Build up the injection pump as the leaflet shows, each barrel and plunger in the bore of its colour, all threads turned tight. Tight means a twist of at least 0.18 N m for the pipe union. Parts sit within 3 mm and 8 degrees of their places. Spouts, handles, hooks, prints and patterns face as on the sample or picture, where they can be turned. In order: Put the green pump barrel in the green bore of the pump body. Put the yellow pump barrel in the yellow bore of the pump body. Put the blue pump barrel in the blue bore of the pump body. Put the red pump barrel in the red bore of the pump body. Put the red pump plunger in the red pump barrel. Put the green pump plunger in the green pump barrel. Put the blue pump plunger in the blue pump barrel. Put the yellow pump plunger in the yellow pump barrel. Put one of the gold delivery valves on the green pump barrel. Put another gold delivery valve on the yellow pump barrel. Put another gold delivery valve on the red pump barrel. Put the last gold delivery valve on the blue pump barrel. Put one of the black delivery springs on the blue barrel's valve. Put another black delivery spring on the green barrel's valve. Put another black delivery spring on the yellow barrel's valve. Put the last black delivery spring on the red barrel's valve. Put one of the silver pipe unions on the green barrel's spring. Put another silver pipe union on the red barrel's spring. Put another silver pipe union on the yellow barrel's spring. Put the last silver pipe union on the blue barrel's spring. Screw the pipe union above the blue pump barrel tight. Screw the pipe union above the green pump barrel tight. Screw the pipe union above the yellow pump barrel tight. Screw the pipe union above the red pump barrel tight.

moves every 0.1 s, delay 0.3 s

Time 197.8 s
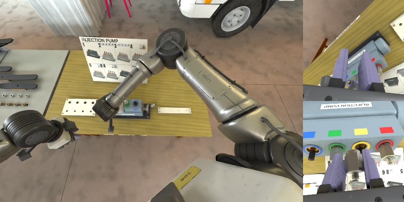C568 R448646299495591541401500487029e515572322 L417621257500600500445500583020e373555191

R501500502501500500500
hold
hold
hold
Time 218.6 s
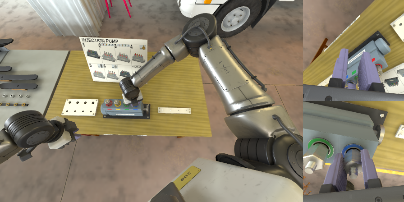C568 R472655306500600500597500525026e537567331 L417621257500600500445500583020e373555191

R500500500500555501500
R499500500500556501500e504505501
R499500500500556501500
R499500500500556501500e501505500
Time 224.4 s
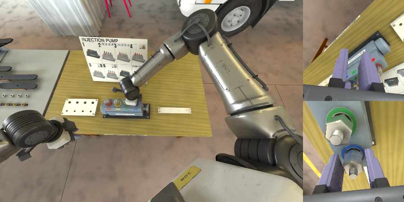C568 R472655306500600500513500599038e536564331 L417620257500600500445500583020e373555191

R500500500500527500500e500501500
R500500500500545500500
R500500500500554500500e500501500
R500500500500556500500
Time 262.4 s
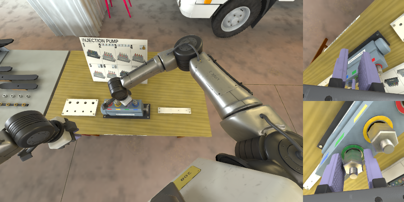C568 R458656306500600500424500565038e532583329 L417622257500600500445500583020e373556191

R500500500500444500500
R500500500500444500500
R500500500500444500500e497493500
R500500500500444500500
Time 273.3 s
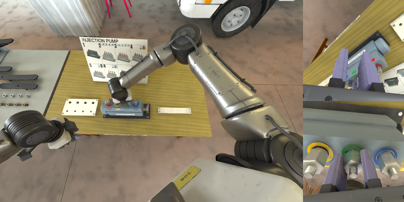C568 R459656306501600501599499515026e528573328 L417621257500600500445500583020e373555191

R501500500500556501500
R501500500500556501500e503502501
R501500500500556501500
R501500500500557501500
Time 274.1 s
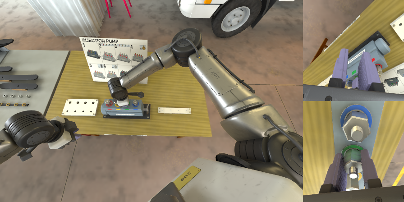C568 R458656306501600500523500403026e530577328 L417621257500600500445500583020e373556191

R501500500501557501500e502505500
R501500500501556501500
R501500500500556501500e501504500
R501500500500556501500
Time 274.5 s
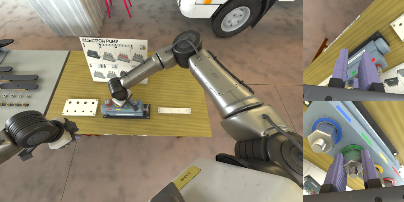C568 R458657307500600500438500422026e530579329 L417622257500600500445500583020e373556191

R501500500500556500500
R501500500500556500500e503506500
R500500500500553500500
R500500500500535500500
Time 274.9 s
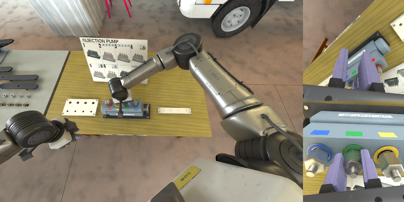C568 R459657307500600500401500490026e531581329 L417622257500600500445500583020e373556191

hold
hold
hold
R500500500500500500512
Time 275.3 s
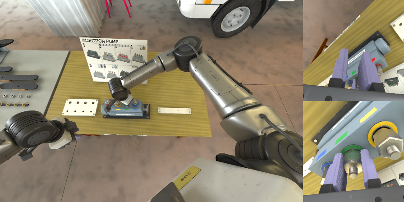C568 R458657307500600500416500555026e532583328 L417622257500600500445500583020e373556191

R500500500500499500500
R500500500500495500500
R500500500500489500500
R500500500500473500500e499493501
R500500500501457500500
R500500500501448500500
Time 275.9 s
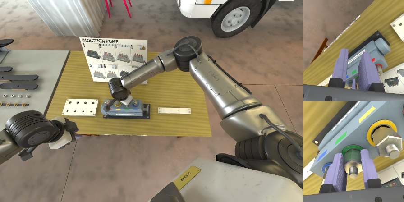C568 R459657307500600500417500556026e532584328 L417622257500600500445500583020e373556191

R500500499500446500500e498494500
R500500499500446500500
R500500500500446500500
R500500500500446500500e497493500
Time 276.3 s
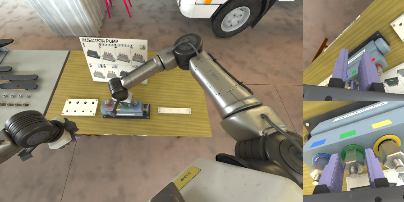C568 R459656307500600501400500505038e532581329 L417622257500600500445500583020e373556191

R500500500500446500500
R499499500501446500500
R500500500500446500500
R500500500500445500500e498494500
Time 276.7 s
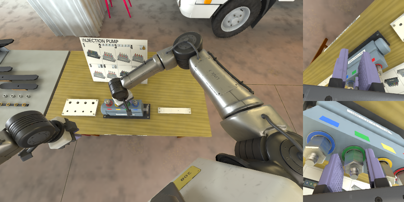C568 R459657306500600500424500435038e531579329 L417622257500600500445500583020e373556191

R500500501500446500500
R500500500501446500500
R500500500501446500500e497497499
R500500500501446500500
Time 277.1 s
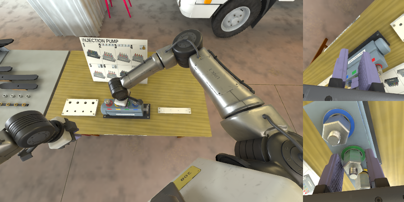C568 R459657306500600500491500400038e530577329 L417622257500600500445500583020e373556191

R500500500500449500500
R501501500500467500500
hold
hold
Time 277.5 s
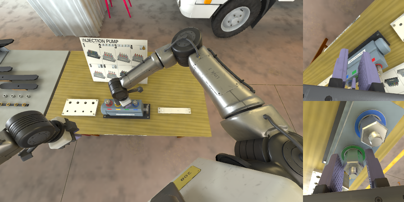C568 R458657307500600500563501422038e529576328 L417622257500600500445500583020e373556191

hold
R499499500500498499462
R499499500500497499500e496496499
R498500500500501500500
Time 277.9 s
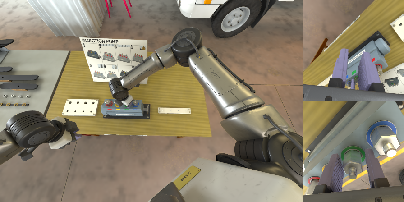C568 R459657307499600500582501443038e529576329 L417622257500600500445500583020e373556191

R499500500500510500500
R499500501500529500500
R500500501500546500500e500502500
R500500500500556500500
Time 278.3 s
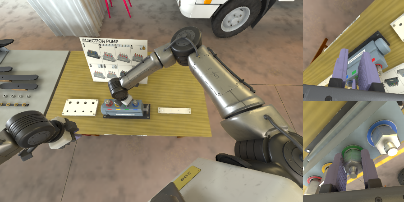C568 R458657306500600500582500443026e528575328 L417622257500600500445500583020e373556191

R500500500500558500500
R500500500500558500500e501504500
R500500500500558500500
R500500500500558500500
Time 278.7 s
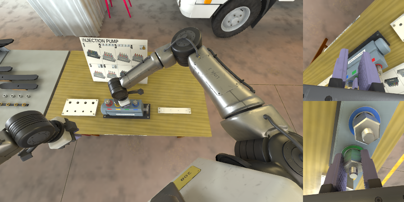C568 R458657306500600500541500409026e529576328 L417622257500600500445500583020e373556191

R500500500500559500500e501504500
R500500500500559500500
R500500500500554500500
R500500500500535500500
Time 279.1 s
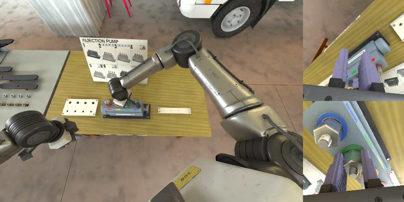C568 R458657307500600500452500412026e530578328 L417622257500600500445500583020e373556191

R499500500500514500500
hold
R499500500500500500500
R499500500500503500500
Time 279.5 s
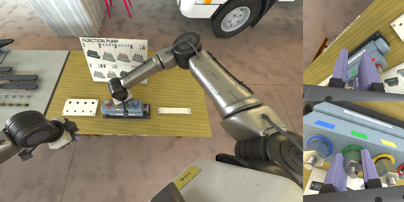C568 R458657307500600500410501456026e531580329 L417622257500600500445500583020e373556191

R499500500500515500500e499498500
R499500500500527500500
R499500500500522500500
R499500500500510500500
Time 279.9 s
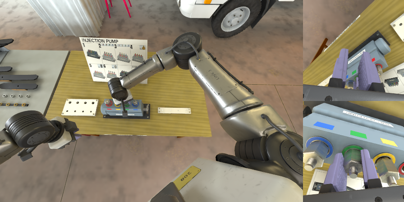C568 R458657307500600500408501460026e531580328 L417622257500600500445500583020e373556191

hold
hold
R499500500500515500500
R499500500500528500500
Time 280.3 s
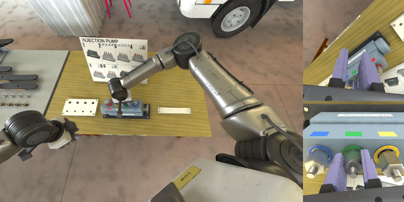C568 R458657307500600500401501484026e531580329 L417622257500600500445500583020e373556191

R499500500500523500500
R499500500500510500500
hold
hold
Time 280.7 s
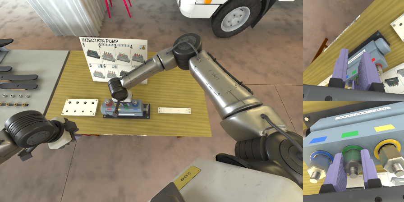C568 R458657307501600500400500507026e531581329 L417622257500600500445500583020e373555191

R499500500500506500500e499497500
R499500500500509500500
R499500500500508500500
hold
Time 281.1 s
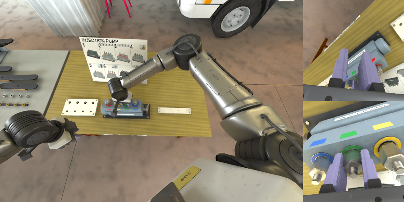C568 R458657307501600500401500511026e531581328 L417622257500600500445500583020e373556191

hold
R499500500500502500512
hold
hold
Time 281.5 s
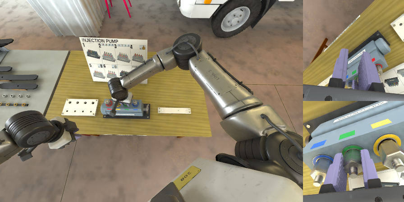C568 R458657307501600500402500518026e531581329 L417622257500600500445500583020e373556191

hold
hold
hold
hold
hold
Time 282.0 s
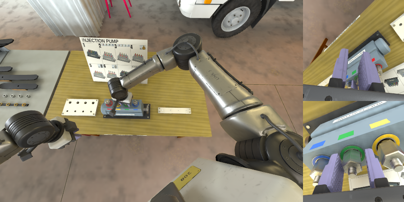C568 R458657307500600500402500519038e531581328 L417622257500600500445500583020e373556191

R500481500
R499464500500499500500
R490458501500493501500
R481469501500486500500
R472488500500482500500e477491492
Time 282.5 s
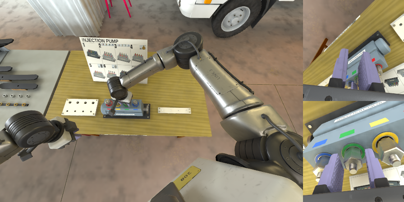C568 R458652306500600500402500520038e531580329 L417622257500600500445500583020e373556191

R468506500500482500500
R477519500500482500500
R488524500500483500500
R497527500500489500500
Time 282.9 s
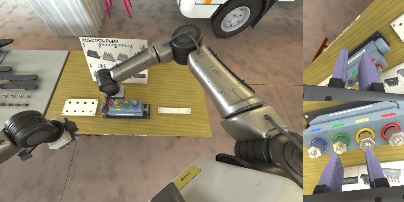C568 R450642307500600500400500500038e527573328 L417621257500600500445500583020e373555191

R499527500500492501500
R500518500500478501500
R500507500501458500500e499499499
R500500500501446500500e497496499
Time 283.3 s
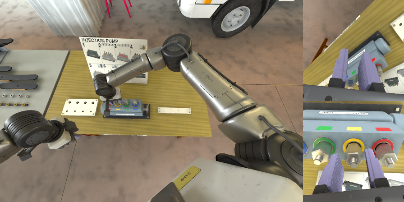C568 R445652307500600500402500481038e520578324 L417621257500600500445500583020e373555191

R500499500500444500500
R500500500500444500500e499496500
R500500500500444500500
R500500500501444500500
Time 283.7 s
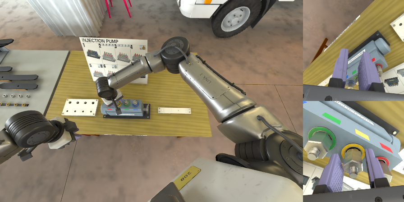C568 R445655307500600500429500430038e520581324 L417622257500600500445500583020e373556191

R500500500500444500500
R500500500500444500500e500498500
R500500501500444500500
R500499500501444500500e499495500
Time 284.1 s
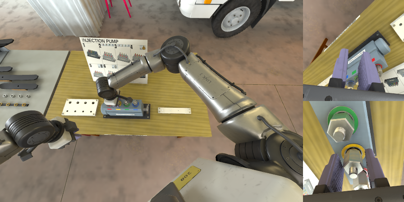C568 R445655307500600500500500400038e519580324 L417622257500600500445500583020e373556191

R500500500500444500500
R500500500500444500500e500497500
R500501500500444500500
R500500500501444500500e500497500
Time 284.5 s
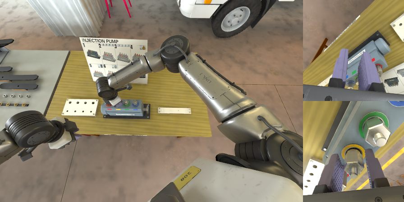C568 R445655307500600500571500430038e519579324 L417622257500600500445500583020e373556191

R500500500500444500500
R500500500500444500500e499496500
R500500500500448500500
R500499500500466501500
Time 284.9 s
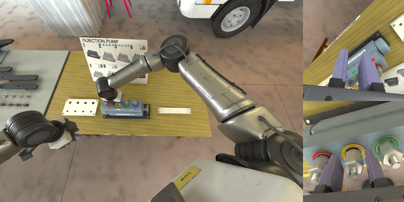C568 R445656307500600500600500492038e519579324 L417622257500600500445500583020e373556191

R500499500500486501500
hold
hold
hold
